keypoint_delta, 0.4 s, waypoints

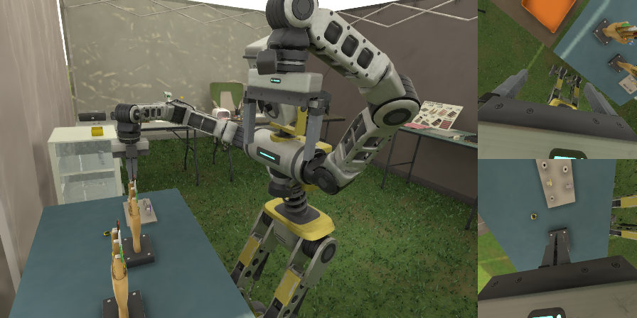R -338 387 881, 0 100 0, 90 0 44, 3. L 73 134 468, 0 100 0, -78 0 63, 110. Base. Camera 612, 2 33 94, 100 -5 0

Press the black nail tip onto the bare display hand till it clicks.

R526437436503501503495501498 L500500500 B500500500
